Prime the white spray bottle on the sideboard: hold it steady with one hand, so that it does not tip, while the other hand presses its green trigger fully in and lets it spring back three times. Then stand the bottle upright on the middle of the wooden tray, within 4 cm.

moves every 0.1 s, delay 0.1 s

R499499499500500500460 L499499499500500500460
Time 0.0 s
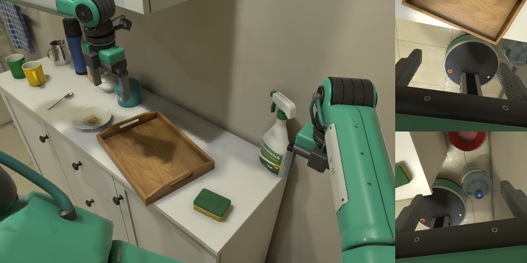C539 R559623358500600500576500434110e541585268 L441610429500600500576500435110e352541454

R499502506e501498508 L505501500502501498460
R498506516e503495516 L513503502504502494460
R498510527502499499500e502497523 L525507504508503490460
R498514535505499498500 L537510506511503487460
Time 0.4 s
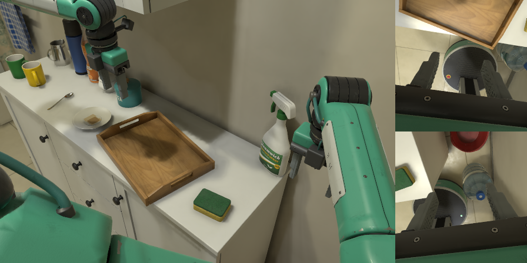C539 R559626367501600502576500435070e542584273 L449612430510599508574498432031e355542454

R499514537511497495500 L544511506512504485460
R500511533518495492500 L546510506512504485500
R500508528523493490500 L545510505512504485500
R500506527524493490500 L544510504511504486500e524514497
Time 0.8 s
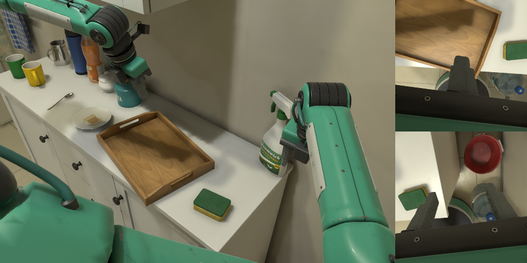C539 R559631380509597524580507441070e539588275 L467616433529593522569495428000e365548453

R499506528524493490500 L544510504511504486500e525514496
R499506529524493490500 L544510506511504486500e526516494
R499506529524493489500 L545511506510503486500e525519493
R499504528524493489500 L544510506510503487500
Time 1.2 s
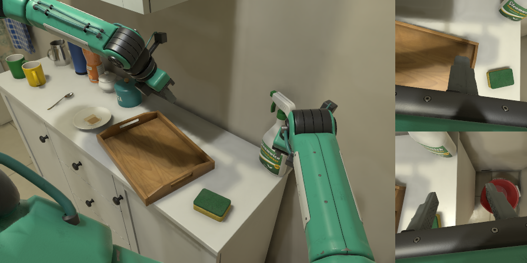C539 R559634392518581555587512453070e535595269 L486621435547582533564494424000e376555451

R498504528524493489500 L544510505511504487500
R499503527524493489500e492510498 L544508505511504486500
R498502526524493490500e496505501 L544509505511503486500
R498501524524493490500e497504505 L544509506511504486500
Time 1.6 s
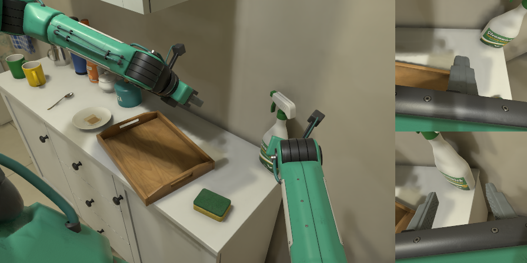C539 R559637406521551584594512468070e531599268 L508626438565563542558494419000e386564446

R498501523524492490500e493508510 L544509506512504485500
R497500522524492489500e492509515 L543508507512504484500
R497499521524493489500e494507521 L543507506513504483500
R496498520524493490500e497504527 L540505507513504483500
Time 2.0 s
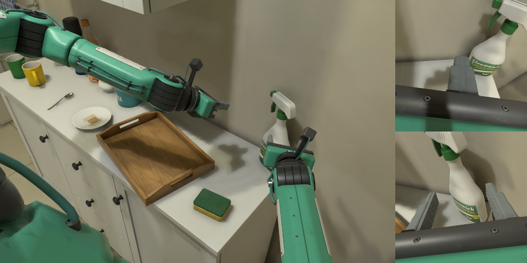C539 R559637414517520596598507481070e528603273 L525630440578542547553496415000e396577438

R497497515520494492500e498501528 L532504505512504485500
R498497510515496493500e497501525 L522503504510503489500
R497496506510497495500 L512501502506502493500
hold
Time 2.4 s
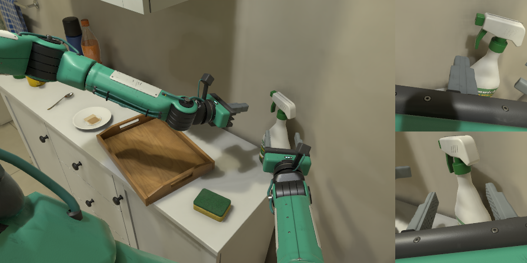C539 R558637420511495599599500489070e527603282 L536632442586522547548500412000e402586429

R498498500501500500500
L498498500500500499500
hold
hold
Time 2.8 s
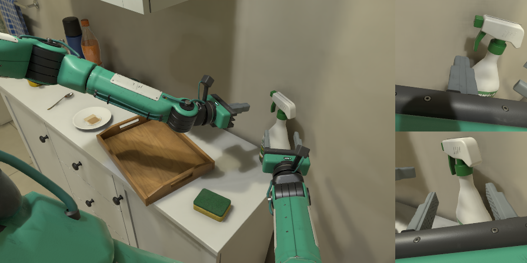C539 R558637420511495599599500489070e527604282 L536631442586521547548500412000e402587429

hold
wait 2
R497497499 L497498500
hold
hold
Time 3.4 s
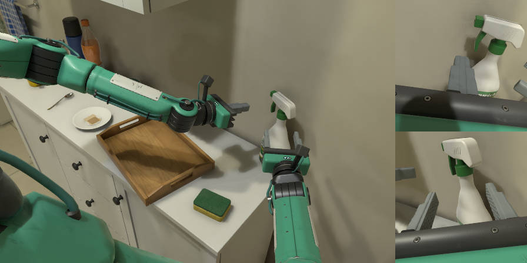C539 R558637419511495599599500489070e527604282 L536631442586521547548500412000e401587429

L499498499
hold
R499498499
R500497493 L505499502
R502496488 L512500504
R504495504 L522502507
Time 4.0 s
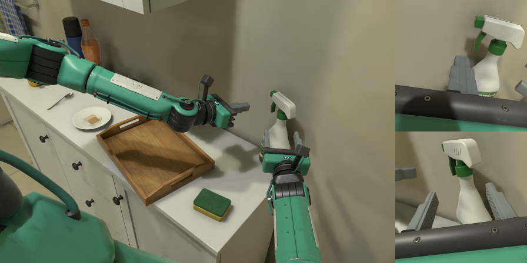C539 R558636418511495599599500489070e528603279 L537631443586521547548500412000e404587428

R506495527 L529504511e533497479
R505495542 L532506515e538496474
R504497542 L530506517e538497469
R502497534 L523504513e534498470
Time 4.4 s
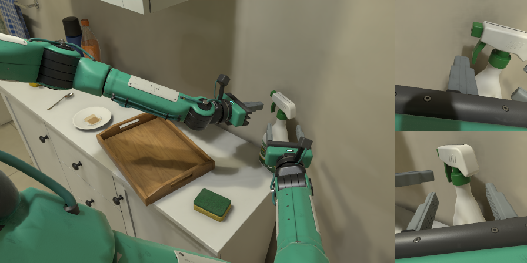C539 R561635429511495599599500489070e527601295 L550634448586521547548500412000e418586418

R500496524 L516502508e528496472
R499497512 L507500503
R498497504
L497498500500500500500
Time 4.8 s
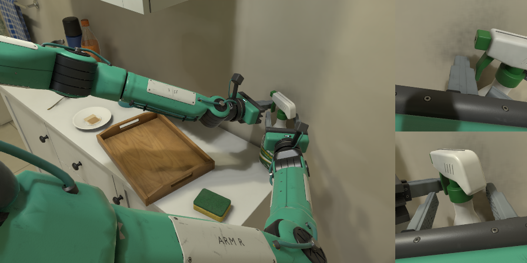C539 R562634438511495599599500489070e525599303 L557635451586521547548500412000e425585411

R498499500500501500460
R499499500500501500460
R498499499500500500460
R498498499500500499460
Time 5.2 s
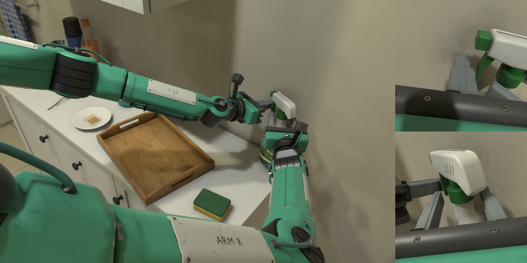C539 R562634438512495599599501488033e525599303 L557635452586521547548500412000e425585411

R498498499500500499490
R498499499500500500490
R499499500500500500490
hold
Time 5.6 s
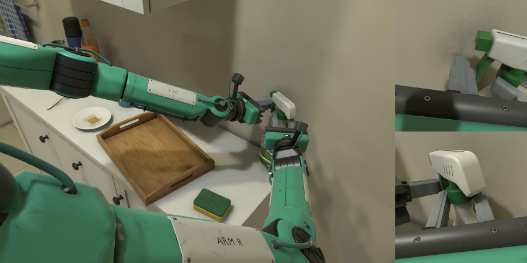C539 R562634438512495599599500488033e525599303 L557635452586521547548500412000e425585411

R498498499
hold
hold
hold
hold
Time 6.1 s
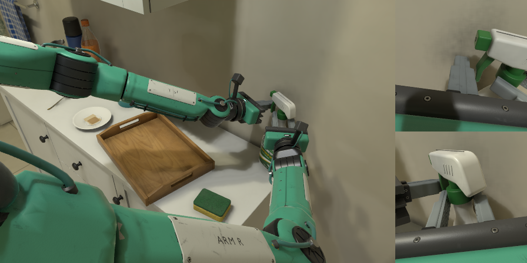C539 R562634438512495599599500488033e525599303 L557635452586521547548500412000e425585411

hold
L496497498
hold
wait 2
R498499500 L500497493
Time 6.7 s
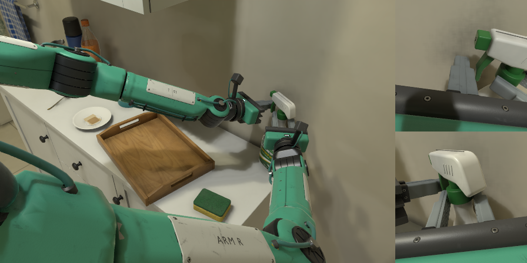C539 R562634438512495599599500488033e525599303 L557635451586521547548500412000e425585412

L503497486
R496499502 L505498481
R495500504 L507499480
R495500506 L508498479
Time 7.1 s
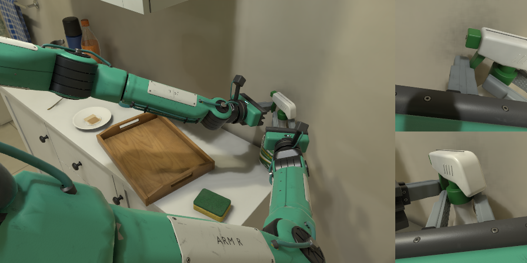C539 R562634438512494599599501488033e525599303 L558635448585521548549500413000e427586409

R494500506 L507497481
hold
hold
R493500508
